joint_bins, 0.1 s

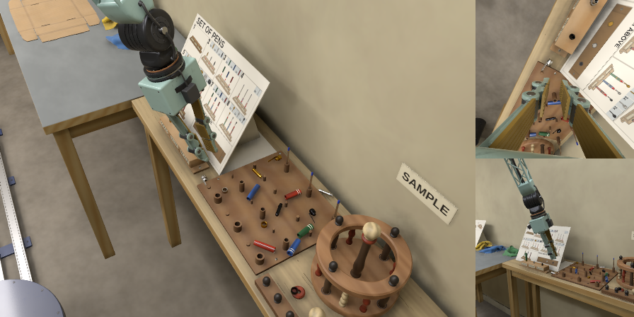R joints 9 36 118 -39 13 96, 765 -170 117, 24 -18 -95, 91 39 16, 23. Torso joints 144. Camera 453 -895 869, 35 61 -71, 87 -49 0

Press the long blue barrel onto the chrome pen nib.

130 130 122 149 134 122 33 128
